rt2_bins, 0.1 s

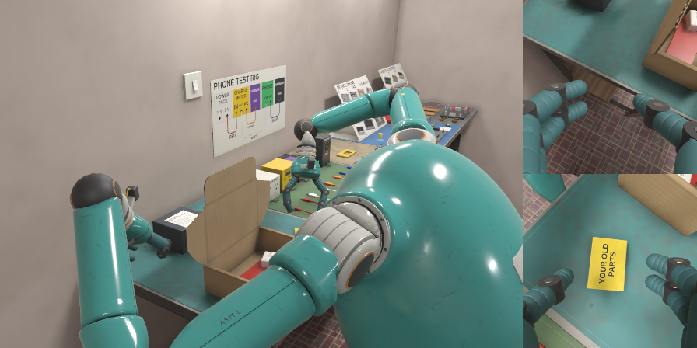R 364 -248 86, -26 46 -85, 76 64 11, 70, tips 0 -44 145, 12 43 146, -12 43 146. L 454 272 173, 25 -56 -79, -91 -41 1, 44, tips 0 31 145, 12 -30 147, -12 -30 147. Base. Camera -160 790 630, 51 -78 -35, -84 -54 -1

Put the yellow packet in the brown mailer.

0 126 129 122 128 128 128 112 128 128 128 128 128 128 128 128 128 128 128 128 128 128 128 165 128 128 128 128 128 128 128 128 128 128 128 128
